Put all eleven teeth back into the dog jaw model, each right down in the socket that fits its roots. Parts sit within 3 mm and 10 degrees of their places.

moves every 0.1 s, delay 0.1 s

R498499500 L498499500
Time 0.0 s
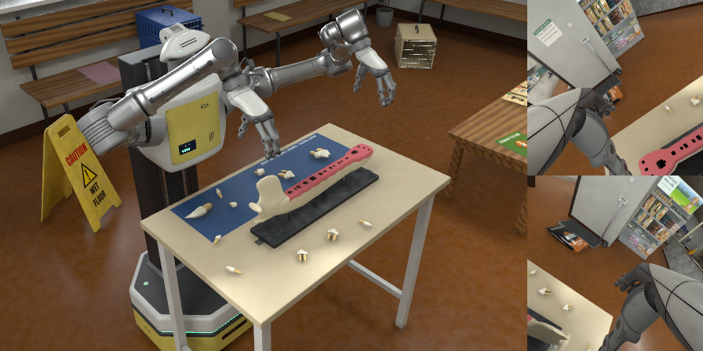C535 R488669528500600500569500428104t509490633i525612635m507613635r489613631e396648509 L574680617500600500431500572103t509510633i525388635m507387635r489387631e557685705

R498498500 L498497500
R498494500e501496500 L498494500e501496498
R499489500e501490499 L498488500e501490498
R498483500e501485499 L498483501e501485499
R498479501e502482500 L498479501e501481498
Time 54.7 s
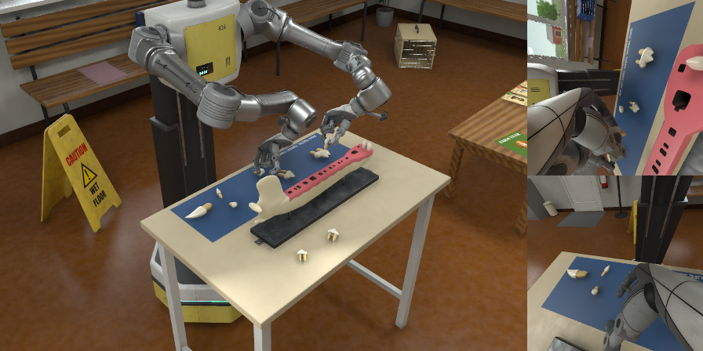C535 R488739593482575436428535560027t515520622i517581624m507547580r489544571e458658560 L543722614452574452556483419001t518462622i519437624m507452567r489453560e569681702

R459520517503468512500e516501515 L515503496513493490500t500494498e502483481
R459519515505468513500e515501515 L514503495514492490500t500493498e503477480
R459517513507468513500e510509512 L514502495514491489500t500493498e501480480
R457517513508468513500 L514501494513491490500t500494498e499485479
R455515513509468512500 L513501493513491491500t500494498e497486478
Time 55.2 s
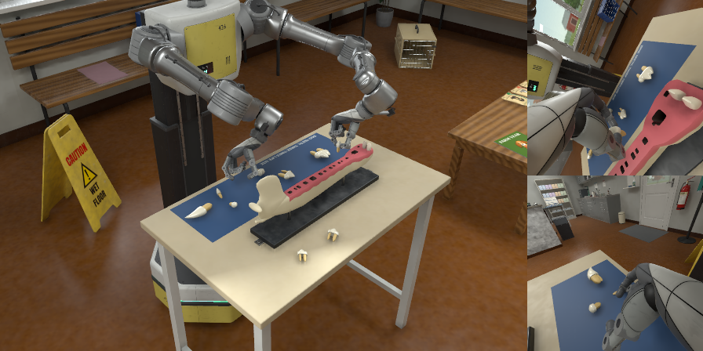C535 R467750601506578438401512506027t515520622i517581624m507547580r489544571e466660568 L553725613472591468565494424001t518462622i519437624m507452567r489453560e570672693

R456512512509471509500 L512500493511492493500t500493498e497485477
R458509510508475507500 L510499493509494496500t500493498e496485478
R470508505505483504500 L506502496505497498500t500494498
R484509499502492501500 L503505498502499499500t500494498
R493507498501497501500 L500505500t500493498
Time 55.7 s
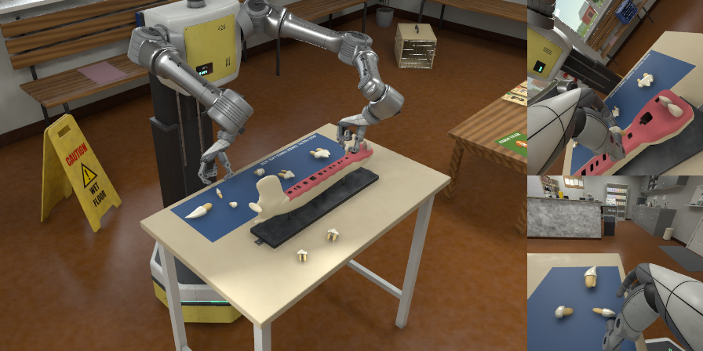C535 R448757606520587454407501462027t515520622i517581624m507547580r489544571e466668570 L559726610482597481572500431001t518462622i519437624m507452567r489453560e569665683

Lt500493498
Lt500494498
Lt500494498
Lt500493498
L499499500t500493498
Lt500494498
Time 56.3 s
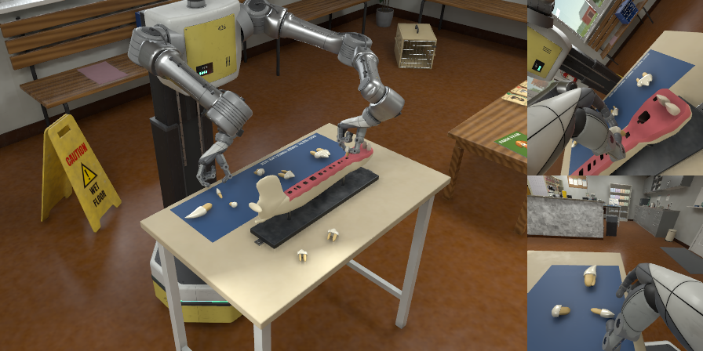C535 R447758606520587455408501461027t515520622i517581624m507547580r489544571e465670570 L559727610482597481572500431001t518462622i519437624m507452567r489453560e569666683

R499500499 Lt500494498
Lt500493498
Lt500493498
R499499500 Lt500494498
Lt500494498
R500501499499500499500t500503500i500497500 Lt500493498
R502507496499499499500t501505500i501495500 L498501500501501501500t500493498e497499492
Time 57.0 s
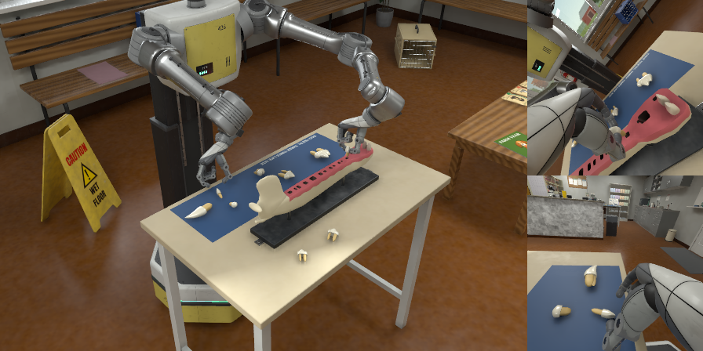C535 R448758605519587455408501461027t515520622i517581624m507547580r489544571e465669570 L559727610482597481572500431001t518462622i519437624m507452567r489453560e569666683

R504511493i501495500 L498503500502501502500t500494498e497495489
R504513492t501504500i501495500 L498504500502501502500t500494498e497495489
R502512493500499499500t501504500i500495500 L499505500t500493498e497499491
R501509495t501504500i500495500 L499506500t500493498
R500506498500500500500t501505500i501495500 L499508501500500500500t500494498
